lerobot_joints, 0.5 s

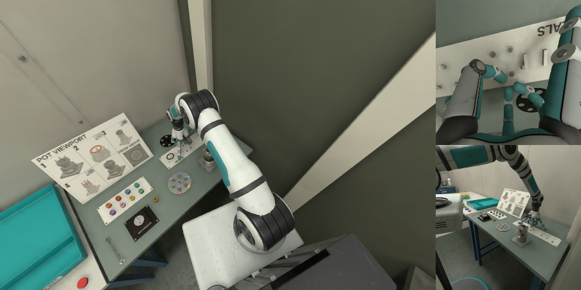R joints -9 63 73 0 45 -36, 697 96 28, -1 0 -100, 71 70 -1, 17, tips 0 -17 132, 112 -36 130, 10 14 133, -9 13 133, -113 -36 129. Torso joints 807. Camera 12 158 885, 55 -24 -80, -40 -92 0
{"j1.pos": -8.5, "j2.pos": 62.6, "j3.pos": 72.8, "j4.pos": -0.1, "j5.pos": 44.7, "j6.pos": -36.0, "grip.pos": 11, "thumb_x.pos": 0.0, "thumb_y.pos": -16.5, "thumb_z.pos": 132.2, "index_x.pos": 112.3, "index_y.pos": -36.1, "index_z.pos": 129.8, "middle_x.pos": 9.5, "middle_y.pos": 13.7, "middle_z.pos": 132.8, "ring_x.pos": -9.2, "ring_y.pos": 13.3, "ring_z.pos": 132.5, "little_x.pos": -112.5, "little_y.pos": -36.4, "little_z.pos": 129.4, "t1.pos": 807.1}

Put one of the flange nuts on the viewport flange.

{"j1.pos": -8.9, "j2.pos": 63.8, "j3.pos": 73.4, "j4.pos": 0.4, "j5.pos": 42.8, "j6.pos": -36.5, "grip.pos": 11, "thumb_x.pos": 0.0, "thumb_y.pos": -17.3, "thumb_z.pos": 132.5, "index_x.pos": 113.4, "index_y.pos": -36.6, "index_z.pos": 129.4, "middle_x.pos": 9.6, "middle_y.pos": 14.1, "middle_z.pos": 132.8, "ring_x.pos": -9.2, "ring_y.pos": 12.9, "ring_z.pos": 132.1, "little_x.pos": -113.1, "little_y.pos": -36.4, "little_z.pos": 128.9, "t1.pos": 807.1}
